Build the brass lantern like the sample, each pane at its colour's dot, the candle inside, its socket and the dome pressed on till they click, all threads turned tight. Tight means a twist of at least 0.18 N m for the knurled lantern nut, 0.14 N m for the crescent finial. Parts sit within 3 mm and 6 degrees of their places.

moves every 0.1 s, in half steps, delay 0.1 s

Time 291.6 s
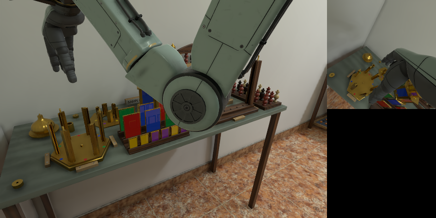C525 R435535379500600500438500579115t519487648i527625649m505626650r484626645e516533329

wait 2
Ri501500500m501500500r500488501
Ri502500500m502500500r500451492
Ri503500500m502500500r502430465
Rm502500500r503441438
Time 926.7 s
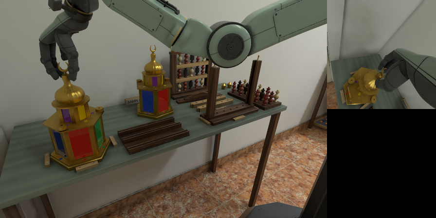C525 R431539386500600500409500541035t520530648i531584649m508584649r487548579e539518375

Rt500499500i500500501m500499500r500501500
Rt500501501i500497501m500497501r500500501
Rt499499501i500498501m500497501
Rt500503501i500494500m500496501
Rt500504500i500494500m500495500
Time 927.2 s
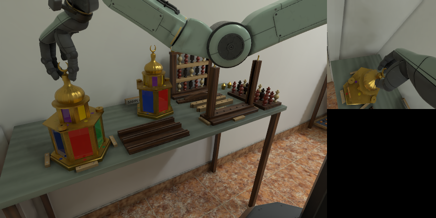C525 R431539386500600500409500541030t520532649i531581650m508581650r487548580e539518375

Rt500504500i500494500m500495500
Rt500505500i500494500m500494500
Rt500504500i500494500m500494500
Rt500504500i500494500m500494500
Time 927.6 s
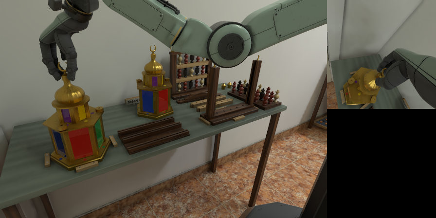C525 R431539386500600500409500541018t520537649i531574650m508575650r487548580e539518375

Rt500499500m500499500
Rt501513496i499493497m500494496r500500498
Rt502526491i498488495m499488494r500500496
R502500500t503529489i497487494m499487493
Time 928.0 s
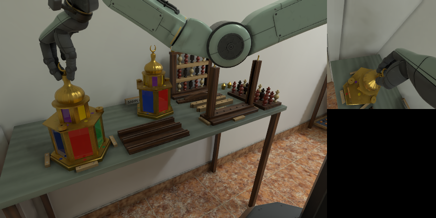C525 R431539386500600500409500541013t520539649i531570650m508571650r487548579e539517375

Rt502523492i498490496m499490496r500500496
Rr500500497
Ri498489496r500500497
Rm500489495r500501497
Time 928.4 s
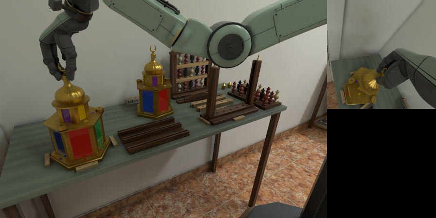C525 R431539386500600500409500540011t520540648i531570650m508571650r487548574e539518375

hold
Rr500501497
hold
R500500500500504500500r500501497
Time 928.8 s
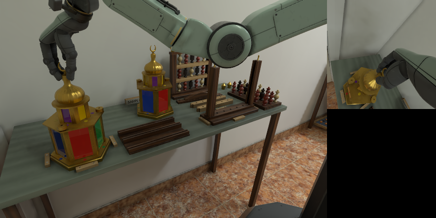C525 R431539386500600500409500540011t520540648i531570650m508571650r487549570e539518375

R500500500500508500500
R500500500500510500500
R500500500500512500500t503522492r500502499
R500500502500512500500t504525491i497488496m499488495
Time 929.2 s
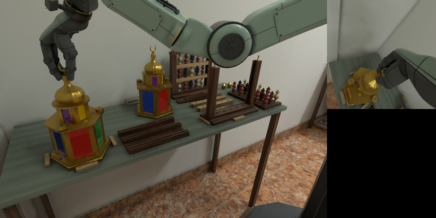C525 R431539386500600500411500546012t519540648i531570650m508571650r487550568e539517374

R500500502500512500500t505528489i497486495m499486494
R500500502500512500500t505531487i497485494m499485493
R500500502500512500500m499484492
R500500502500512498500t506531487
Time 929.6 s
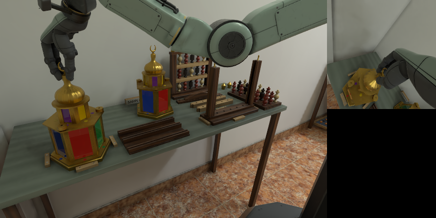C525 R431539386500600500416500554011t518540648i531569650m508572650r487552567e538516373

R500500502500512498500
R500500502500512500500
R500500502500512500500
R500500502500512500500
